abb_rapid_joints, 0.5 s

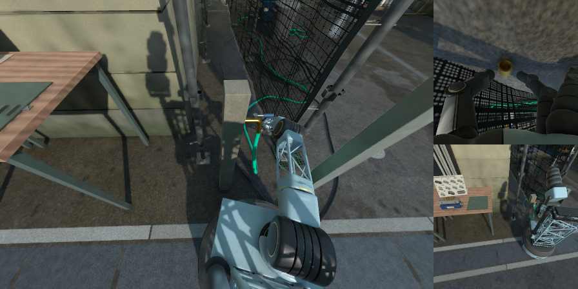R joints 4 93 14 45 -65 23 -10, 1030 -31 53, 47 -20 -86, 49 87 7, 45, tips 0 -35 176, 30 124 157, 0 33 178, -30 125 157. Torso joints 25. Base. Camera 10 220 1166, 56 13 -82, 23 -97 0
MoveAbsJ [4.0,92.9,14.0,45.4,-65.5,23.4,-10.2], vmax, fine, tool0;
g_MoveTo 45.4;
Set_thumb [0.0,-35.4,176.2];
Set_index [30.3,124.5,157.2];
Set_middle [0.0,33.3,178.3];
Set_ring [-30.3,124.8,156.9];
Set_torso [25.4];
Set_base [0.0,0.0,0.0];

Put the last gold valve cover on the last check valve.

MoveAbsJ [4.0,93.9,14.1,44.1,-65.4,23.2,-10.9], vmax, fine, tool0;
g_MoveTo 46.0;
Set_thumb [0.0,-36.1,176.1];
Set_index [30.3,125.1,156.8];
Set_middle [0.0,33.9,178.2];
Set_ring [-30.3,124.6,156.9];
